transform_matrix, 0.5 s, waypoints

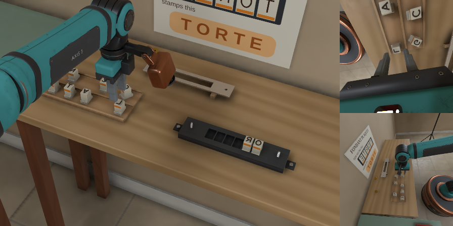R 682 -54 78, -1 -1 -100, 100 -8 0, 35. Camera -122 -441 897, 67 21 -71, 32 -95 2
matrix: 0.081 0.997 -0.005 0.682 0.997 -0.081 -0.009 -0.054 -0.010 -0.005 -1.000 0.078; gripper: 0.035

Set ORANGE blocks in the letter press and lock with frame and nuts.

matrix: 0.080 0.997 -0.005 0.687 0.997 -0.080 0.000 0.046 0.000 -0.005 -1.000 0.070
